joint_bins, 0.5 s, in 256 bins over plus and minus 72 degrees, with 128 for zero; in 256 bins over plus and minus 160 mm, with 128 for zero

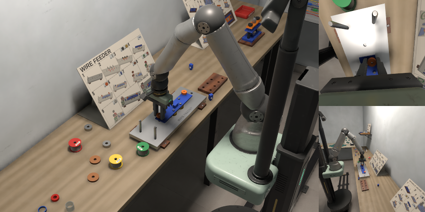R joints -24 26 -19 126 16 30 88, 438 54 61, 0 0 -100, 100 -9 0, 25. Torso joints 501. Base. Camera -342 1155 1201, 45 -63 -63, -82 -58 0

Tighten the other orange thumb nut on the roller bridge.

128 128 128 128 128 128 129 83 128 128 128 128
